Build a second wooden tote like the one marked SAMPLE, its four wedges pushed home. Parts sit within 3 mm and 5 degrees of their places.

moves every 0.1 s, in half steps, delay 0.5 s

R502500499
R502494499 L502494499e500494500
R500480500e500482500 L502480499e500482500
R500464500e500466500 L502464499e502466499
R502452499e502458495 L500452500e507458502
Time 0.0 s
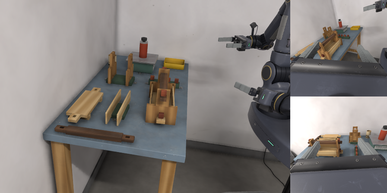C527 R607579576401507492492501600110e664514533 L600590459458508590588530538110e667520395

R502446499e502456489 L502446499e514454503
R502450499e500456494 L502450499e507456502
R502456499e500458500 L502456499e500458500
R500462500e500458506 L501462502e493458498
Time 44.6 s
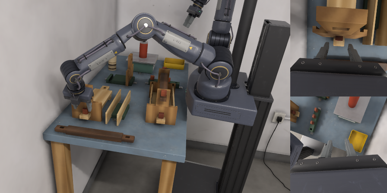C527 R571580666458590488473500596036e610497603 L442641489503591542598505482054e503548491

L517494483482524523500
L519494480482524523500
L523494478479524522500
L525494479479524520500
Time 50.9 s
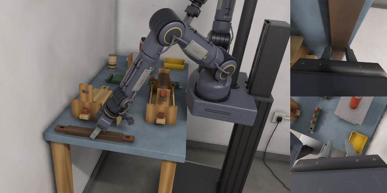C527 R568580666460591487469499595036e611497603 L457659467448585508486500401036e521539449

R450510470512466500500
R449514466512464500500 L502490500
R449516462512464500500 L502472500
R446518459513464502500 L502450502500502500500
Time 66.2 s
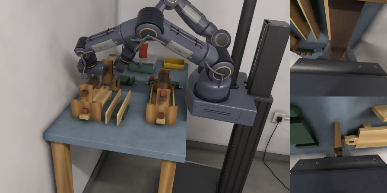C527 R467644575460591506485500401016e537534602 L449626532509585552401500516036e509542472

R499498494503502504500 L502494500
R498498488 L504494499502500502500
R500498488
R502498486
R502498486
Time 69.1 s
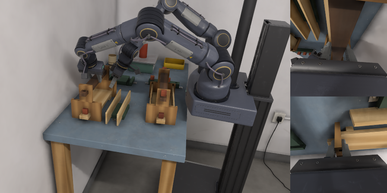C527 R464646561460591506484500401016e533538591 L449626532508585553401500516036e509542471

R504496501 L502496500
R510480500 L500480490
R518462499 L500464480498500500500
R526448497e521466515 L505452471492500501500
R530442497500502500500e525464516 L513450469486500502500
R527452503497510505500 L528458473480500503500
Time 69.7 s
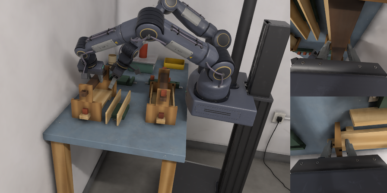C527 R464646561460591506484500401036e533538591 L449626532508585553401500516048e509542471

R524470512493518507500 L547476476476500502500
R526482520489526506500 L568500480472500503500
R529488527483530505500 L582522484470500505500
R535492537478530504500 L591540486470500505500
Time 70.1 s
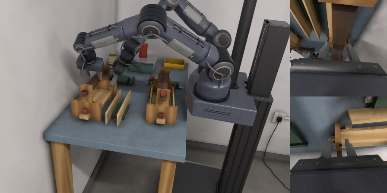C527 R467639560460591506484500401036e536533592 L449620527508586551401500516048e511538470

R540494542478530502500 L593554488472500505500
R543498547478530500500 L589562486472500505500
R546500553475530498500 L581566486470500503500
R546502557475528496500 L559560490474500503500
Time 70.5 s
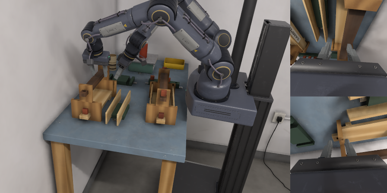C527 R472632562457590507473494404036e542525593 L458615522506593535401500516048e519527471

R549504562475528496500 L541558493480500501500
R549506562475526494500 L517552495488500502500
R551506560474526492500 L508552499
R549508560474526492500 L502542502
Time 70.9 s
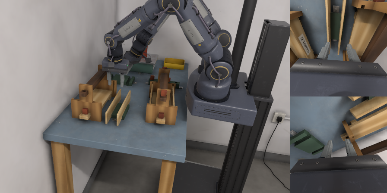C527 R480631571456590502452479415036e549519598 L477626518502599515401499516048e526518476

R549508558474524490500 L502528500
R551508558474524488500 L502514498
R548508557474524488500
R546510555473524486500e557542606
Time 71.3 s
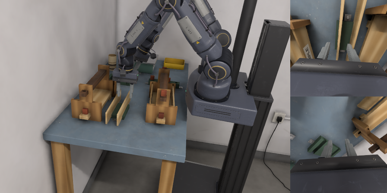C527 R489632582458591495437467430036e556515608 L486637517500600501401500515048e524519485

R543510551473522486500
R541510550473522484500
R540510544475520484500
R537510540475520482500
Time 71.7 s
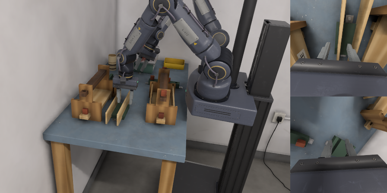C527 R500634596463591483421460453036e564517628 L486646517500600500401500515048e520523487

R534510535474520480500
R531510527474520480500
R528510521474518478500
R525508518474518478500
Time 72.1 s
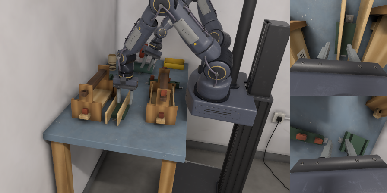C527 R509635606468591473412460473036e577526647 L486646517500600500401500515048e520523487

R523508514476516478500
R521510506475514476500
R516514499478512477500e496542523
R510518490483508483500e491542520
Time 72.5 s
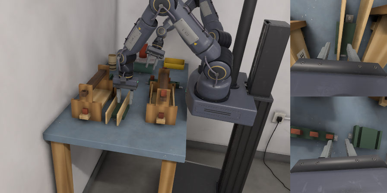C527 R517638615475587458404471497036e586534658 L486646517500600500401500515048e520523487

R505522483488502488500e482534511
R499530474
R496534468498500498500
R497530472
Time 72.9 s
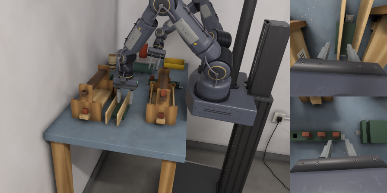C527 R522640618484581444401489512036e589541663 L486646517500600500401500515048e520523487

R500522478
R500510490
R501502496
hold
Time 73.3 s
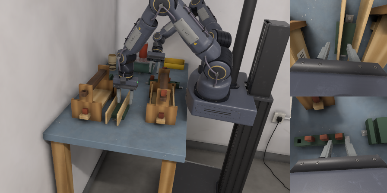C527 R523644616490577437401500516036e586548666 L486646517500600500401500515048e520523487

hold
hold
R502498498
R501498496 L500500498
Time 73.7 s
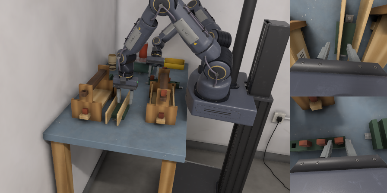C527 R522650611490576436401500516036e582552666 L486646517500600500401500515048e520523487

L499500496
hold
R502500498
hold
R502498498500500500464 L502498500500500500460
L502498500500500500460
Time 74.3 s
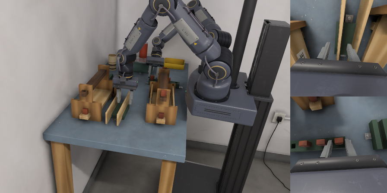C527 R522650610490576436401500516036e582552666 L486646517500600500401500515048e520523487

L502498500500500500460
L502500498
hold
R502500500 L502500498500500500463
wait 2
